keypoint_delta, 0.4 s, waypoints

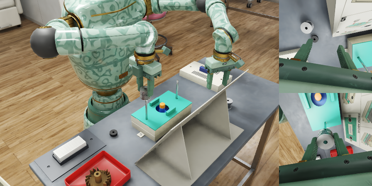R 6 532 764, 0 100 0, 69 0 -72, 39. L 301 600 892, -1 100 -1, -94 -1 -33, 62. Base. Camera 1536, -2 58 81, 100 3 0

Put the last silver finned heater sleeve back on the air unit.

R502505502507499494495499510 L566554517520501470484500529 B500500500
